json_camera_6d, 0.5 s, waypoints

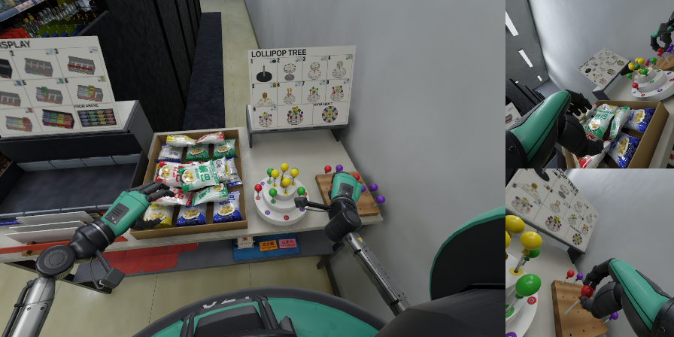R 263 61 664, 21 18 96, 35 -93 10, 19, tips 15 29 124, 24 63 125, 6 63 125, -10 41 57, -21 41 52. L -238 103 547, 26 14 95, -40 92 -2, 64, tips 15 -7 124, 21 -86 125, 4 -86 125, -12 -87 121, -27 -89 109. Base. Camera 675, 0 -63 -77
{"right": {"position": [0.263, 0.061, 0.664], "rotation": [-0.914, -0.315, 0.255, 0.348, -0.932, 0.099], "gripper": 0.019, "thumb": [0.015, 0.029, 0.124], "index": [0.024, 0.063, 0.125], "middle": [0.006, 0.063, 0.125], "ring": [-0.010, 0.041, 0.057], "little": [-0.021, 0.041, 0.052]}, "left": {"position": [-0.238, 0.103, 0.547], "rotation": [0.878, 0.377, -0.296, -0.401, 0.916, -0.021], "gripper": 0.064, "thumb": [0.015, -0.007, 0.124], "index": [0.021, -0.086, 0.125], "middle": [0.004, -0.086, 0.125], "ring": [-0.012, -0.087, 0.121], "little": [-0.027, -0.089, 0.109]}, "base": [0.000, 0.000, 0.000]}

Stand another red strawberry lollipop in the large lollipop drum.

{"right": {"position": [0.166, 0.097, 0.616], "rotation": [-0.914, -0.315, 0.254, 0.349, -0.932, 0.100], "gripper": 0.004, "thumb": [0.016, 0.042, 0.120], "index": [0.023, 0.058, 0.123], "middle": [0.006, 0.057, 0.122], "ring": [-0.011, 0.043, 0.056], "little": [-0.022, 0.042, 0.051]}, "left": {"position": [-0.238, 0.103, 0.547], "rotation": [0.878, 0.377, -0.295, -0.401, 0.916, -0.021], "gripper": 0.063, "thumb": [0.016, -0.008, 0.124], "index": [0.021, -0.087, 0.125], "middle": [0.003, -0.086, 0.125], "ring": [-0.012, -0.087, 0.121], "little": [-0.027, -0.089, 0.109]}, "base": [0.000, 0.000, 0.000]}
